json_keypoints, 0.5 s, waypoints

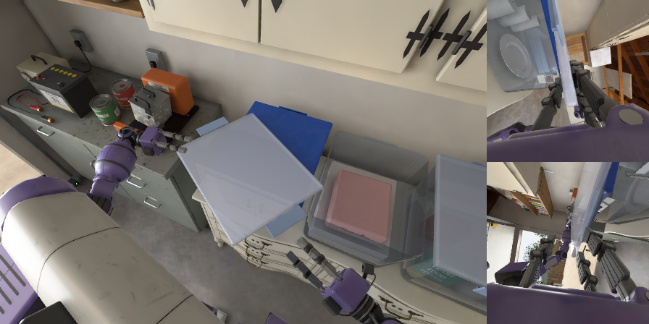R 314 -173 328, 38 93 0, 0 0 -100, 52. L 508 345 280, 20 -98 1, -1 1 100, 21. Camera 91 -134 981, 51 28 -81, 44 -90 -4
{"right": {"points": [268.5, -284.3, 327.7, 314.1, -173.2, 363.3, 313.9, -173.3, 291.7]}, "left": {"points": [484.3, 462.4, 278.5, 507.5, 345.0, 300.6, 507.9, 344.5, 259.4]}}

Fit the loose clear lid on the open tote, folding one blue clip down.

{"right": {"points": [268.2, -284.4, 327.8, 313.7, -173.3, 363.6, 313.6, -173.3, 291.9]}, "left": {"points": [487.9, 466.1, 279.3, 508.6, 347.9, 289.3, 508.6, 347.9, 269.3]}}
